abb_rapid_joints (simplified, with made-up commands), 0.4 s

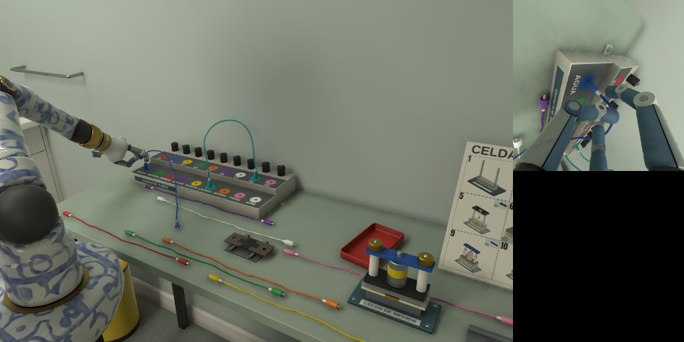R joints -70 55 -38 88 -37 21 95, 622 340 78, 75 -13 -64, 63 -11 77, 24, tips 0 21 120, 17 10 146, -17 10 146. Torso joints 537. Base. Camera -262 -752 626, 75 52 -41, 55 -83 -5
MoveAbsJ [-69.6,54.6,-37.9,87.9,-37.3,21.3,95.1], v10, fine, tool0;
g_MoveTo 24.1;
Set_thumb [0.0,21.0,119.5];
Set_index [16.8,9.7,146.2];
Set_middle [-17.2,9.8,146.3];
Set_torso [537.3];
Set_base [0.0,0.0,0.0];

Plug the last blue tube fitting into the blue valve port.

MoveAbsJ [-56.4,39.7,-21.1,89.5,-31.1,30.1,73.4], v200, fine, tool0;
g_MoveTo 24.4;
Set_index [17.4,9.4,145.8];
Set_middle [-17.3,9.5,145.7];
Set_base [-0.1,0.1,0.0];
